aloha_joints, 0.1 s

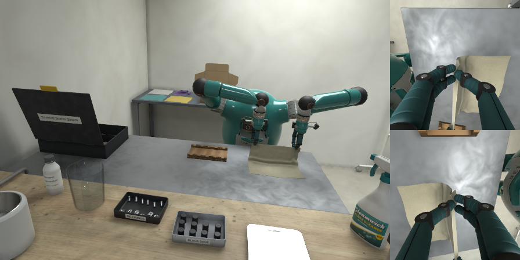R joints 142 48 -88 111 -56 81 87, 365 -2 105, -13 0 -99, -99 -2 13, 0, tips 0 -8 147, 12 6 147, -12 6 148. L joints 145 85 -99 128 -58 86 68, 365 206 104, -13 0 -99, 99 1 -13, 0, tips 0 8 146, 12 -6 147, -12 -5 147. Torso joints 373. Base. Camera 1613 -125 621, -92 -15 -36, -17 98 3
[2.530, 1.483, -1.724, 2.225, -1.016, 1.501, 1.189, 0.00, 0.000, 0.008, 0.146, 0.012, -0.006, 0.147, -0.012, -0.005, 0.147, 2.481, 0.840, -1.539, 1.936, -0.980, 1.406, 1.526, 0.00, 0.000, -0.008, 0.147, 0.012, 0.006, 0.147, -0.012, 0.006, 0.148, 0.373, 0.000, 0.000, 0.000]

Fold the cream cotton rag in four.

[2.495, 1.444, -1.729, 2.127, -0.991, 1.527, 1.130, 0.00, 0.000, -0.001, 0.143, 0.012, 0.000, 0.145, -0.012, 0.000, 0.145, 2.444, 0.821, -1.538, 1.835, -0.951, 1.453, 1.442, 0.00, 0.000, 0.002, 0.143, 0.012, -0.001, 0.145, -0.012, -0.001, 0.145, 0.373, 0.000, 0.000, 0.000]
